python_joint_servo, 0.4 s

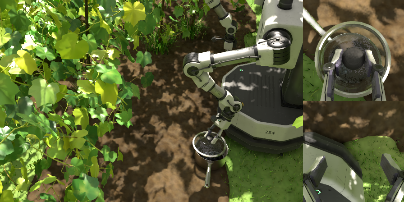R joints 103 3 142 0 40 0, 268 -252 262, 0 1 -100, -4 -100 -1, 96. L joints 77 5 128 21 80 31, 296 358 175, 41 41 -82, 71 -71 0, 39. Torso joints 175. Camera 326 1671 1603, 16 -72 -67, -98 -22 0
right.servo_j([1.793, 0.045, 2.485, 0.000, 0.691, -0.003])
right.gripper.move(0.096)
left.servo_j([1.351, 0.095, 2.240, 0.368, 1.399, 0.539])
left.gripper.move(0.039)
torso.move(0.175)

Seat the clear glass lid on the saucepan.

left.servo_j([1.314, 0.054, 2.242, 0.390, 1.421, 0.578])
left.gripper.move(0.000)
